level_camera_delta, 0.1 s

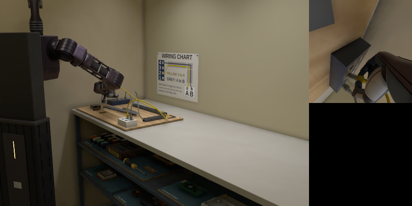R -254 373 2075, 85 28 45, -52 23 82, 3, tips 14 26 91, 16 45 92, 5 38 52, -9 36 47, -18 35 43. Base. Camera 1287, 0 20 98, 100 0 0

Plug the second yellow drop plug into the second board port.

R498500499497501505497t502515492i504484489m500500499r500500500l500501500 B500500500
